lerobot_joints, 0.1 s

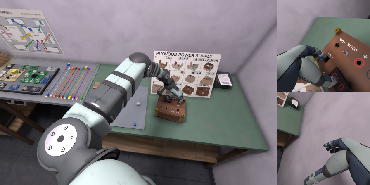R joints 165 -1 -85 100 -79 -37 -11, 330 -455 549, 0 0 -100, 100 0 0, 81, tips 13 -10 103, 18 89 104, 3 90 105, -11 90 102. L joints 95 15 -3 55 -41 -25 -55, 591 209 97, -1 1 -100, -45 89 1, 54, tips 13 -6 104, 20 -73 106, 5 -73 105, -8 -34 55. Torso joints 838. Base. Head 43 52. Camera 105 49 765, 45 42 -79, 69 -73 0
{"right_j1.pos": 165.4, "right_j2.pos": -1.3, "right_j3.pos": -85.1, "right_j4.pos": 100.0, "right_j5.pos": -78.6, "right_j6.pos": -37.0, "right_j7.pos": -10.8, "right_grip.pos": 100, "right_thumb_x.pos": 12.5, "right_thumb_y.pos": -10.3, "right_thumb_z.pos": 103.3, "right_index_x.pos": 17.8, "right_index_y.pos": 89.0, "right_index_z.pos": 104.3, "right_middle_x.pos": 3.3, "right_middle_y.pos": 89.6, "right_middle_z.pos": 105.3, "right_ring_x.pos": -10.5, "right_ring_y.pos": 89.9, "right_ring_z.pos": 102.2, "left_j1.pos": 95.4, "left_j2.pos": 15.0, "left_j3.pos": -2.6, "left_j4.pos": 55.4, "left_j5.pos": -41.0, "left_j6.pos": -24.8, "left_j7.pos": -55.5, "left_grip.pos": 67, "left_thumb_x.pos": 13.2, "left_thumb_y.pos": -6.1, "left_thumb_z.pos": 104.5, "left_index_x.pos": 20.0, "left_index_y.pos": -72.6, "left_index_z.pos": 105.6, "left_middle_x.pos": 5.3, "left_middle_y.pos": -72.6, "left_middle_z.pos": 105.3, "left_ring_x.pos": -8.1, "left_ring_y.pos": -33.7, "left_ring_z.pos": 55.4, "t1.pos": 837.9, "forward.pos": 0.0, "left.pos": 0.0, "turn_left.pos": 0.0, "pan.pos": 43.3, "tilt.pos": 51.9}

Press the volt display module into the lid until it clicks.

{"right_j1.pos": 165.4, "right_j2.pos": -1.4, "right_j3.pos": -85.0, "right_j4.pos": 99.8, "right_j5.pos": -78.6, "right_j6.pos": -37.1, "right_j7.pos": -10.5, "right_grip.pos": 100, "right_thumb_x.pos": 12.5, "right_thumb_y.pos": -10.3, "right_thumb_z.pos": 103.3, "right_index_x.pos": 17.8, "right_index_y.pos": 89.0, "right_index_z.pos": 104.3, "right_middle_x.pos": 3.3, "right_middle_y.pos": 89.6, "right_middle_z.pos": 105.3, "right_ring_x.pos": -10.6, "right_ring_y.pos": 89.9, "right_ring_z.pos": 102.2, "left_j1.pos": 95.2, "left_j2.pos": 15.6, "left_j3.pos": -2.3, "left_j4.pos": 55.7, "left_j5.pos": -41.6, "left_j6.pos": -24.5, "left_j7.pos": -55.8, "left_grip.pos": 67, "left_thumb_x.pos": 11.5, "left_thumb_y.pos": -6.2, "left_thumb_z.pos": 105.1, "left_index_x.pos": 19.9, "left_index_y.pos": -72.8, "left_index_z.pos": 105.6, "left_middle_x.pos": 5.2, "left_middle_y.pos": -72.2, "left_middle_z.pos": 105.4, "left_ring_x.pos": -8.1, "left_ring_y.pos": -33.7, "left_ring_z.pos": 55.5, "t1.pos": 837.3, "forward.pos": 0.0, "left.pos": 0.0, "turn_left.pos": 0.0, "pan.pos": 43.3, "tilt.pos": 51.9}
